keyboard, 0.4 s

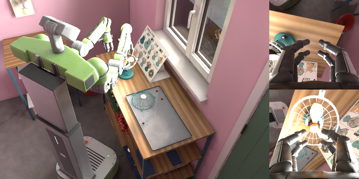R -60 1279 1533, 0 100 0, 56 0 83, 40, tips 18 -28 146, 18 28 146, -18 28 146, -18 -28 146. L -223 1316 1673, 0 100 0, -51 0 86, 23, tips 18 19 146, 18 -20 147, -18 -20 146, -18 19 146. Base. Camera 1486, 0 74 68, 100 0 0

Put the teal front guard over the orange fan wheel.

R> d15 r13 s35 x1
